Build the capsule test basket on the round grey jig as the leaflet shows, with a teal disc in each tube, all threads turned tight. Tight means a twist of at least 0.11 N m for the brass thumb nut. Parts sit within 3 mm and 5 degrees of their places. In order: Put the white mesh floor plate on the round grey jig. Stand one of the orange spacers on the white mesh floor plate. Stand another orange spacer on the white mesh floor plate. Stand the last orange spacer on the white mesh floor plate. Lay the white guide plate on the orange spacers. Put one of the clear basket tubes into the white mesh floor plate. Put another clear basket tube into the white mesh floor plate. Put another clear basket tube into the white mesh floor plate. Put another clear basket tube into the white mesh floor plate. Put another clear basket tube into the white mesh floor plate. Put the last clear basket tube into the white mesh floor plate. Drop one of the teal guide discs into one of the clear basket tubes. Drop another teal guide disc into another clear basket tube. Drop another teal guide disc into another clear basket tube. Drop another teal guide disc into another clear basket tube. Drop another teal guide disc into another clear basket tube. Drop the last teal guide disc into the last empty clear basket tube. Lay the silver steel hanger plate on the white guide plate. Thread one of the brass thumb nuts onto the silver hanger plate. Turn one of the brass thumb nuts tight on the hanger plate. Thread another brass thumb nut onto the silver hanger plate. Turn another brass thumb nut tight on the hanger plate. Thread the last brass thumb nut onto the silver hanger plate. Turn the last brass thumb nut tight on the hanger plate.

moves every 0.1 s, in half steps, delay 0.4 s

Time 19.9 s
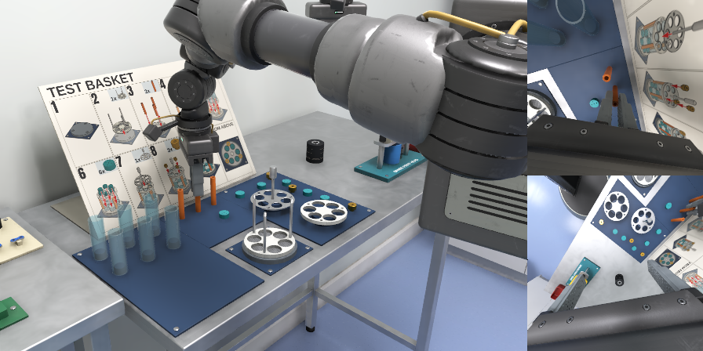C525 R534559508500600500401500486110e589476535 L467616482500600500469500595010e483522426

L502462498
L505438495
L512426487
L525420475
L541424461
L555438446e475436444
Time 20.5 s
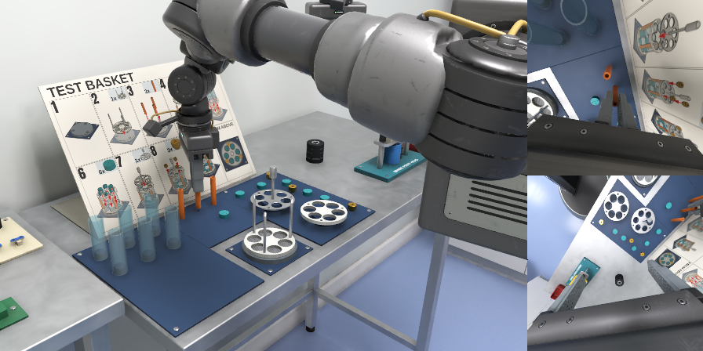C525 R534559508500600500401500486110e589476535 L467611482500600500469500595010e482518425

L567452434
L576472425
L580486423
L573496430
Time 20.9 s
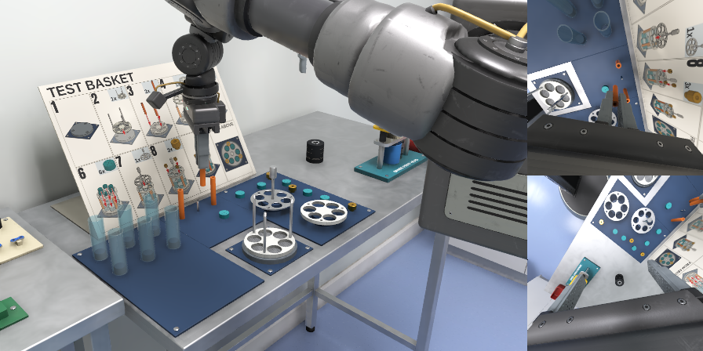C525 R534559508500600500401500486110e589476535 L472598478500600500469500595010e479508419

L561500443
L543504459
L528504473e497494492
L514504486
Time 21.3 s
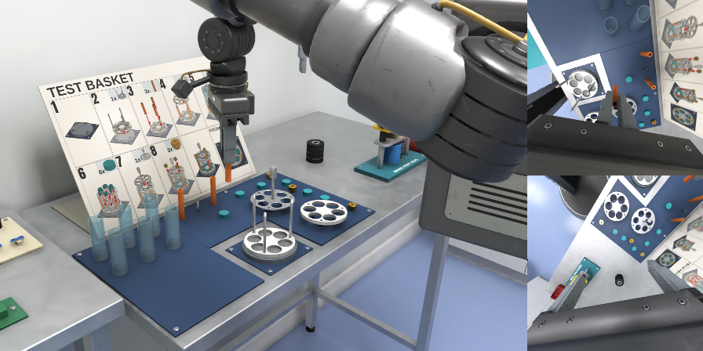C525 R534559508500600500401500486110e589476535 L488591462499600500469499595010e473500406

hold
hold
hold
L502502500500500498500
